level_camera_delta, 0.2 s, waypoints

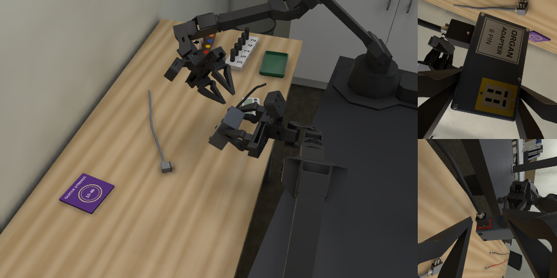R 46 743 943, 57 52 -64, 45 -85 -28, 46. L 46 740 840, -92 8 38, -37 11 -92, 60. Camera 929, 0 69 73, 100 0 0

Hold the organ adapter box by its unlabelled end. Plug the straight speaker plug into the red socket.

R498497507500500500500 L494501497499500494490
